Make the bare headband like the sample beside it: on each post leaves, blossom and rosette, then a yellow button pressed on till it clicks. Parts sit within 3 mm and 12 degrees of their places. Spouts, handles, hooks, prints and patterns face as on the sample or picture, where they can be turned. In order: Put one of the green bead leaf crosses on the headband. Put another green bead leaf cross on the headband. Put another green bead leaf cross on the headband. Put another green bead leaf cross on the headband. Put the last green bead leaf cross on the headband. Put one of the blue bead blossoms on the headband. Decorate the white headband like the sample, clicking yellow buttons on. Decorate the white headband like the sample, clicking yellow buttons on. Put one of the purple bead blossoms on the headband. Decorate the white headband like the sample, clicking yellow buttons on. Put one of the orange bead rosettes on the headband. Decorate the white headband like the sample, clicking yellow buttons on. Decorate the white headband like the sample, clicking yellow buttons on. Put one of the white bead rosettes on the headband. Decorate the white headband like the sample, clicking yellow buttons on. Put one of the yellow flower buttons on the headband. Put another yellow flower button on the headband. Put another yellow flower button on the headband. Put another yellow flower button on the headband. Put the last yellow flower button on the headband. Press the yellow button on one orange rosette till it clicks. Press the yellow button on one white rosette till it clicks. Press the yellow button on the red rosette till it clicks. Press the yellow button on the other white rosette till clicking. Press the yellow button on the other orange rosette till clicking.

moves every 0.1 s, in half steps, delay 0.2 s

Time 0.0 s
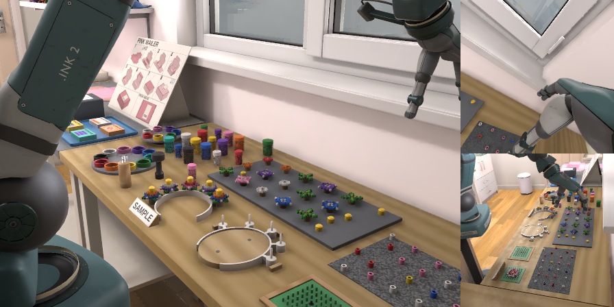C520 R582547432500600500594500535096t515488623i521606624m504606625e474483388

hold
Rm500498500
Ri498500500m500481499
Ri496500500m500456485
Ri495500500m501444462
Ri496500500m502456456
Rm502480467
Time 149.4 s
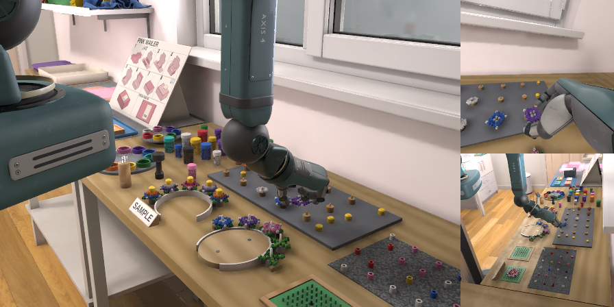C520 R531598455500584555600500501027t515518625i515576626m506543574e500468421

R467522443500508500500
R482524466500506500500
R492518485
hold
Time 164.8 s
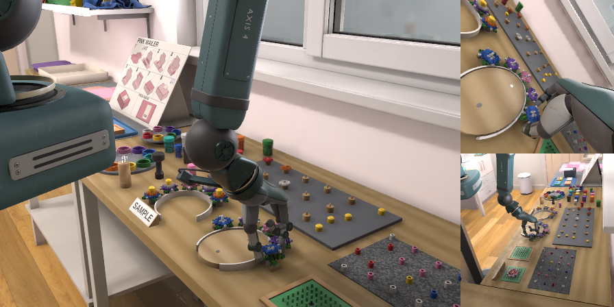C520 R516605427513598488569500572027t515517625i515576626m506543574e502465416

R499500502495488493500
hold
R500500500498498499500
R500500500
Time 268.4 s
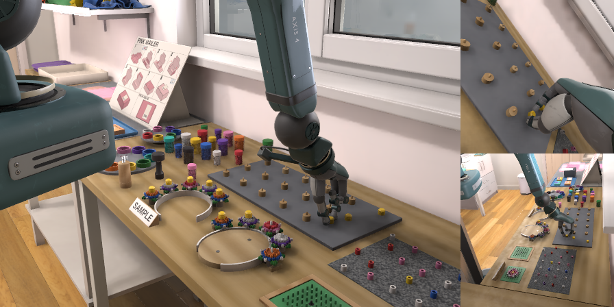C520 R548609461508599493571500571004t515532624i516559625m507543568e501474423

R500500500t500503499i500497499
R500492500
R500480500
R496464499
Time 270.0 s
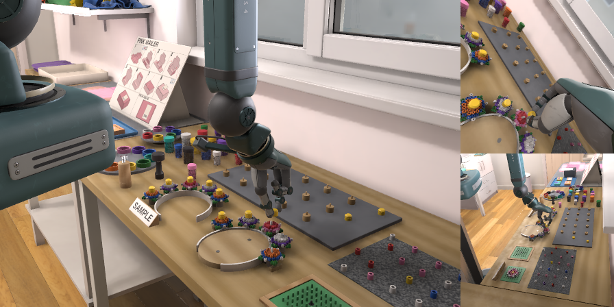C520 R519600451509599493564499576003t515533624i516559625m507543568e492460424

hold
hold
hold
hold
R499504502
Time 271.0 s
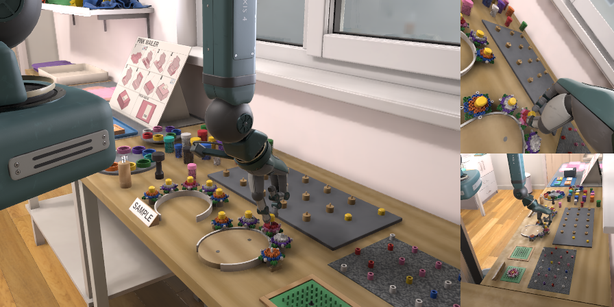C520 R518602451508599493564500577003t515533624i516559625m507543568e493462425

hold
hold
Rt500501500i500499500
Rt500501500i500499500
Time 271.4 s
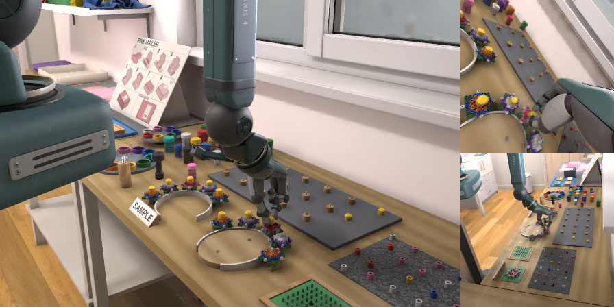C520 R518603451508599493564500577003t515533624i516559625m507543568e493463426

Rt500498500i500502500
Rt500496500i500504500
Rt500496500
Ri500504500m500500501
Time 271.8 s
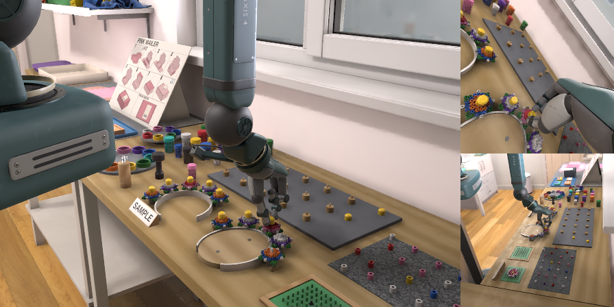C520 R518603451508599493564500577004t515532624i516559625m507543568e493463426

Rt500498500i499504500m500500502
Rm500499503
R500492500m500499503
R502478501m500500502
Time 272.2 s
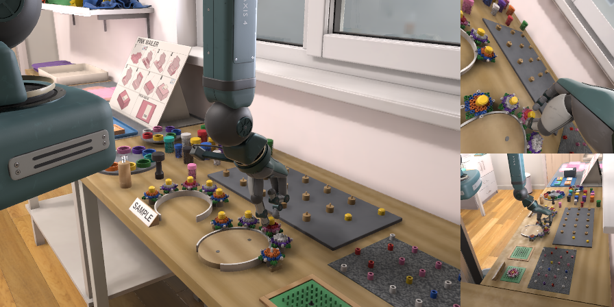C520 R518603451508599493564500577010t515528624i516564625m507543569e493463426

R516470506502504501500t500499500i500501500m500500502
R544472513505514504500
R574482521508524506500m499501502
R596490526511530509500
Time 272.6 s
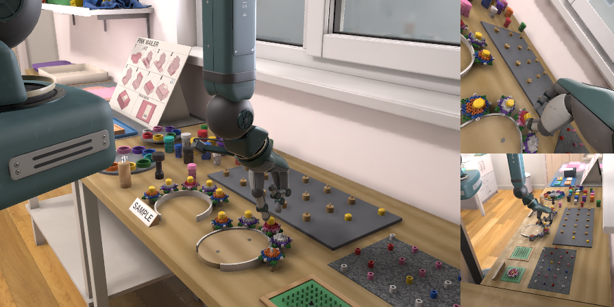C520 R519600452508599494565500576012t515528624i515566625m507543572e492459424

R606496529512532510500
R610500531512532510500
R605508528514530509500
R597520525512526508500
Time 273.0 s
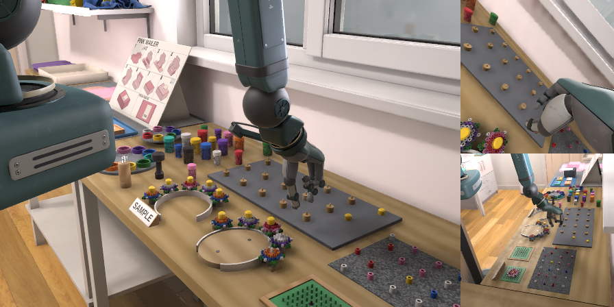C520 R536597457501600500578499562013t515527624i515567625m506543574e496460421

R575530519509520505500
R545534512506512502500
R517528504
R506514500
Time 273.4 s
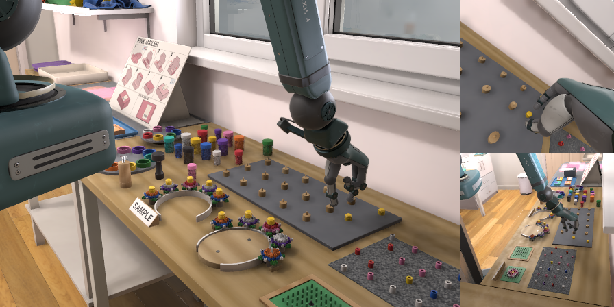C520 R555601463495600508589501547013t515527624i515567625m506544574e502470420

hold
hold
hold
hold
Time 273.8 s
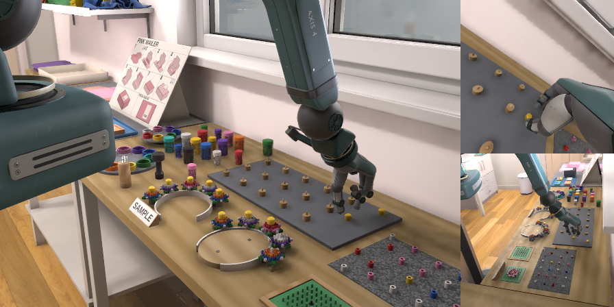C520 R558604464495599509589500545013t515527624i515567625m506544574e503474420

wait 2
R500510500
R500518500t500503500i500497500m500500498
R500522500t500500501i500499500m500500501
R500518500t500503500i500497500m500500499
R500512500t500501500m500500502
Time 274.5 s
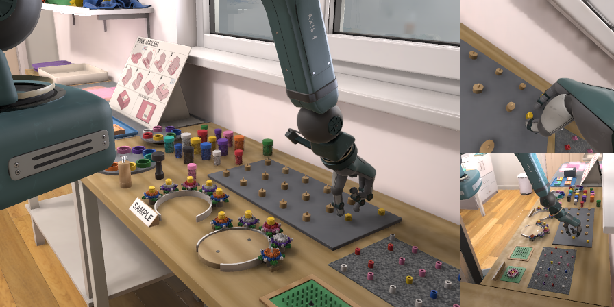C520 R558606464495599509589500545013t515527624i515567625m506544573e504475420

Rt500503499i500497499m500500499
R500500500t500499500i500501500m500500501
Rt500503500i500498500m500500499
Ri500498501m500500501
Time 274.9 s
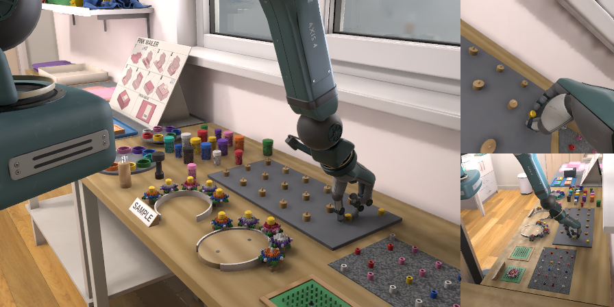C520 R558609464495599509589500545009t515530624i516564625m506543573e504478421

hold
Rt500503500i500496500
Ri500497499
Rt500503500i500496499m500500497
Rt500503499
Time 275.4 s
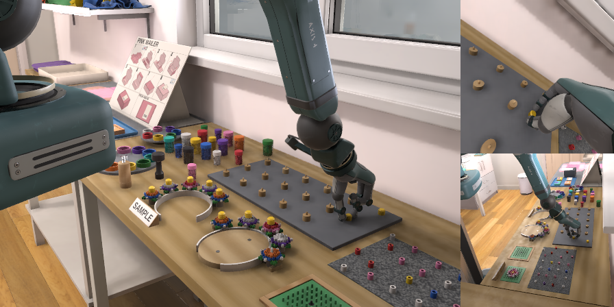C520 R558609464495599509589500545004t515533624i516561625m506543574e504477421

Rm500500497
Rt500503499m500500497
Ri500497499
Rm500500498
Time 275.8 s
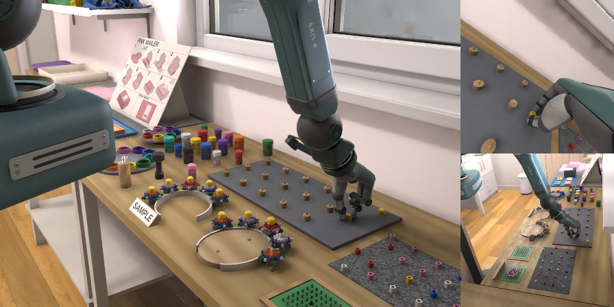C520 R558609464495599509589500545003t515534624i516560625m506543571e504477421

hold
R500498500
R500486500
R498472499
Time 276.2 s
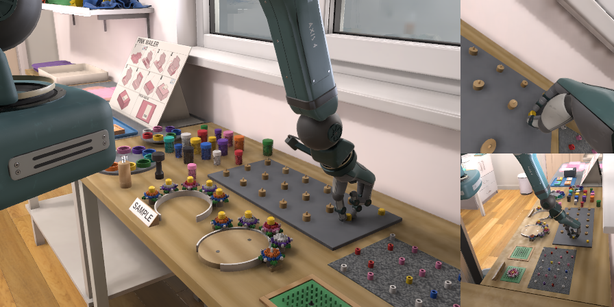C520 R558609464495599509589500545003t515534624i516560625m506544569e504477421

R493460496
R483456489
R459458474
R435466456
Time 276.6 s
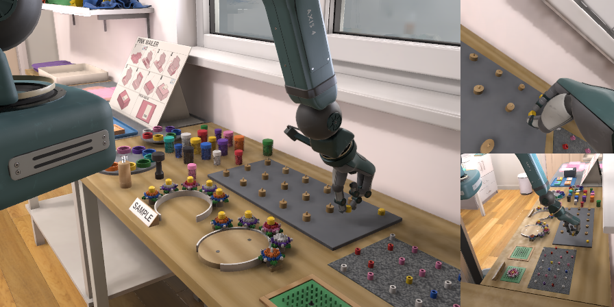C520 R557603463496599509589500545003t515534624i516560625m506544569e503473420

R420480446
R416494442
R414502440
R416502442
